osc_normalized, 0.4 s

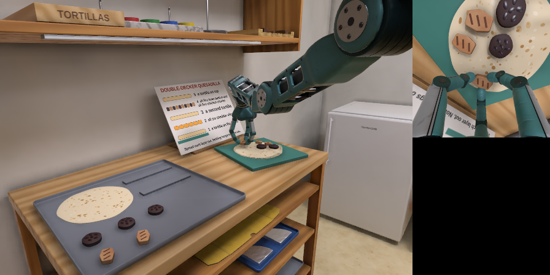R 551 -399 47, 0 1 -100, -17 99 1, 27, tips 0 -22 151, 19 11 151, -19 11 151. Base. Camera 13 546 384, 59 -76 -28, -79 -61 -3

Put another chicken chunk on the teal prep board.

[0.003, -0.003, -0.036, 0.000, 0.000, 0.000, 0.84, 0.000, 0.000, 0.000, 0.000, 0.000, 0.000, 0.000, 0.000, 0.000, 0.000, 0.000, 0.000]
